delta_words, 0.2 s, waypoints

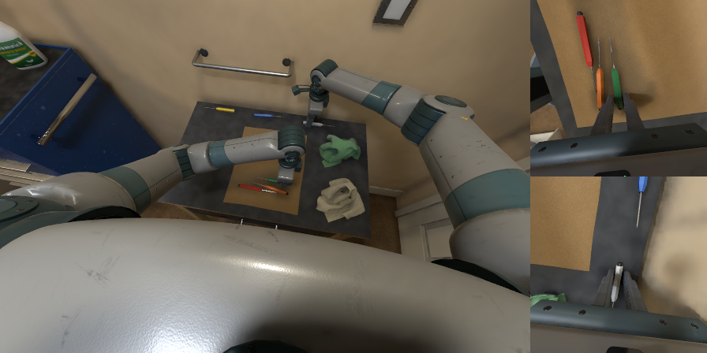R 195 696 583, 1 100 10, 14 -10 99, 22. L 73 689 292, 1 100 0, 18 0 98, 21. Base. Camera 1471, 0 91 41, 100 0 0

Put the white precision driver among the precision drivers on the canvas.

R down 1 tipaway 0 close 4 L left 5 up 30 away 3 cw 3 tipright 5 B500500500
